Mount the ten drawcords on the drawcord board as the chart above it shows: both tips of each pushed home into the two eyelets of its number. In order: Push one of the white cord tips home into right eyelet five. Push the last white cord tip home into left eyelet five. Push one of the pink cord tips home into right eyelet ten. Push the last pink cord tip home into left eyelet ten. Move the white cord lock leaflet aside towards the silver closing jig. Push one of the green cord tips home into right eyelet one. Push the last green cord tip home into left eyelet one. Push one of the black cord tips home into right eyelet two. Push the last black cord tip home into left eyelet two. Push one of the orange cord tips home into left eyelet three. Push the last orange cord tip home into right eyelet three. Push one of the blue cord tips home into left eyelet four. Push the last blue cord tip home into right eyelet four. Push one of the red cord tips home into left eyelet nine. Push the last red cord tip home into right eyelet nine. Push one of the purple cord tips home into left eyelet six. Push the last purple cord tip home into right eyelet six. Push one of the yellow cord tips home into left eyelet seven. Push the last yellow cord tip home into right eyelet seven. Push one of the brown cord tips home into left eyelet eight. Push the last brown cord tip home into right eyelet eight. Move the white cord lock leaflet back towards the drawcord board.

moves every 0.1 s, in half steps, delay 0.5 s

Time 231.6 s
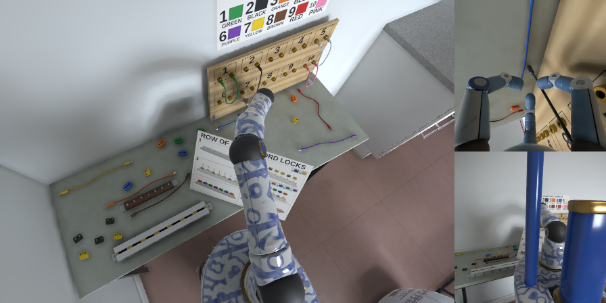C566 R541738408501589545492455589025t500480633i518510633m482510632e520647310

R500524512
R501516508
hold
hold
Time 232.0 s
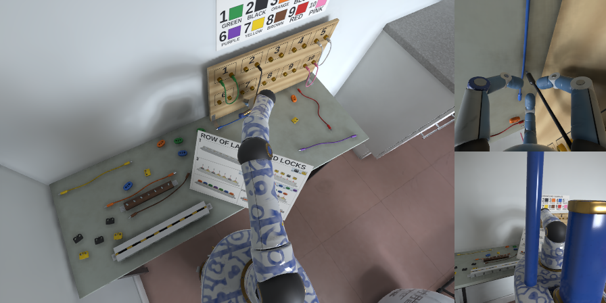C566 R541749413495590544497456590025t500480633i518510633m482510632e527659313

R498498500
hold
hold
Rt500506500i496497500m504498500
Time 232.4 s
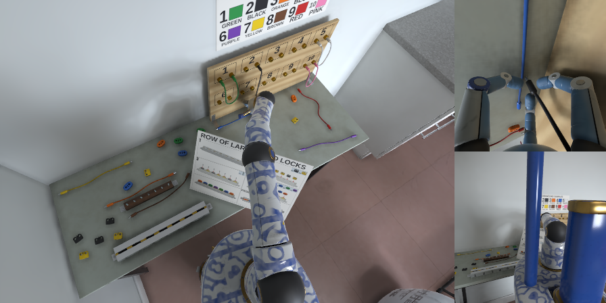C566 R541752415495590544497456590025t500480633i518510633m482510632e529665314

hold
Ri496497500
Rt500504500i495498500m504498500
Rt500504500i495498500m504498500
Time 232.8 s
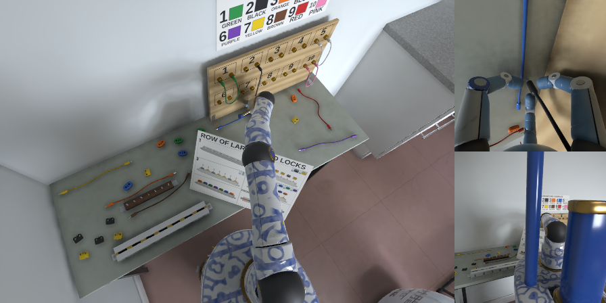C566 R541752415495590544497456590025t500480633i518510633m482510632e529664314

Rt500504500i495498500m504498500
Rt500504500i499500500m499500500
Rt500504500i500500499m499500500
Rt500505500
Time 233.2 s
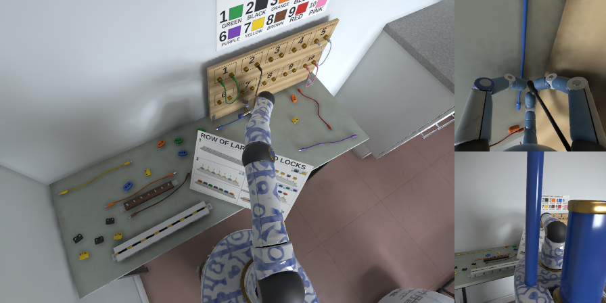C566 R541752415495590544497456590015t500486633i513507633m486508632e529664314

Rt500505500
Rt500502498i496498497m504498497
Rt500506494i488493492m512494492
Rt500510490i483490486m518490486
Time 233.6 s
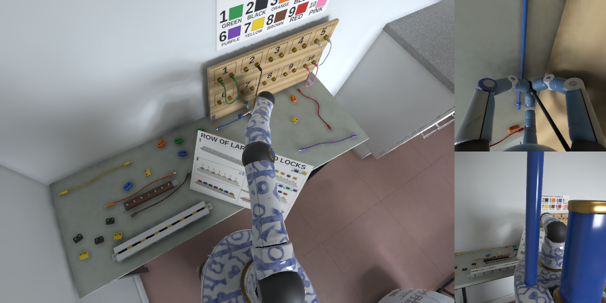C566 R541752415495590544497456590009t500490633i511506633m487507633e529664314

Rt500511490i482490485m518490485
hold
hold
hold
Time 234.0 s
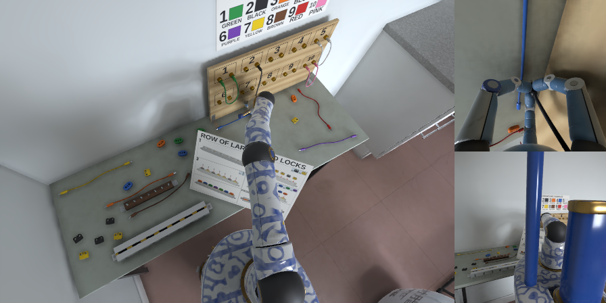C566 R541752415495590544497456590006t500494632i511506632m487507632e529664314

hold
R500498498
R501496492
R500496488
R500494486
R501494490
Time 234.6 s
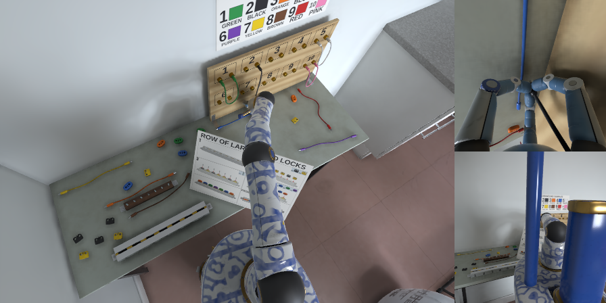C566 R541752415495590544497456590006t500494632i511505632m488506632e529664314

R499498494
hold
hold
hold
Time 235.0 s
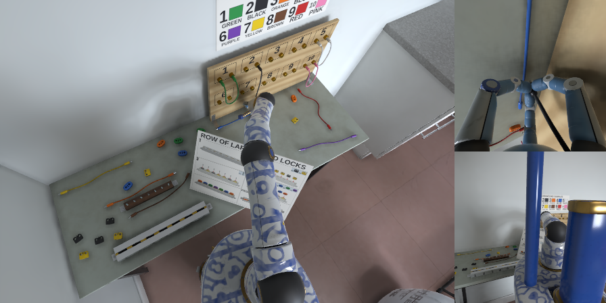C566 R541751413495589544497455589006t500494632i511505632m488506632e528660313

R495494493499508508500
R487486484498518516500
R477472469498536531500t500511491i481491484m517490486
R467458456496554545500
R460446445493568560500e491406477
